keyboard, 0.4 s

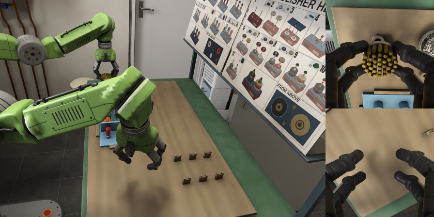R -15 441 440, 9 94 33, 96 0 -27, 44, tips 18 -30 146, 18 30 147, -18 30 146, -18 -30 147. L -228 512 1027, 0 100 0, 97 0 24, 30, tips 19 23 146, 18 -23 146, -18 -23 146, -18 23 146. Base. Camera 582, 5 54 84, 100 -9 0

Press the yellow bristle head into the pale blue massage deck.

L> d47 r16 s63 x15 index 0 2 -1 middle 0 1 -1 ring 0 -2 -1
